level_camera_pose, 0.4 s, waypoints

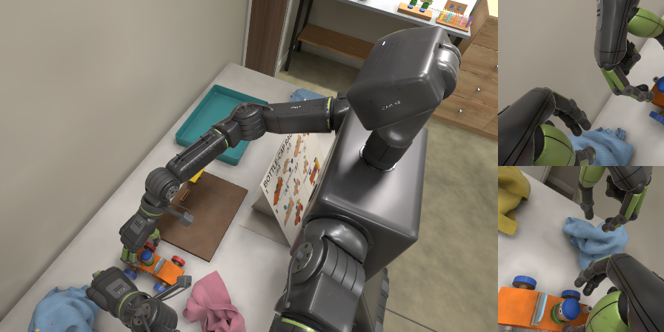R -191 838 345, 2 100 -1, -64 1 -77, 48, tips 15 14 125, 23 80 126, 6 75 124, -9 40 66, -21 39 60. L -242 788 223, -41 91 4, 66 32 -68, 20, tips 15 -29 125, 24 -64 125, 6 -64 126, -10 -40 66, -22 -39 59. Base. Camera 963, 8 78 62, 99 -11 0
R452710336502600499436501423048t500500500i500500500m500500500r500500500l500500500 L439697306459591504566532432020t500500500i500500500m500500500r500500500l500500500 B500500500

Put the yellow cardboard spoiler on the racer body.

R452710336502600499436501423071t500474498i492525497m500468454 L439697306459591504566532432021t500501500l500500499
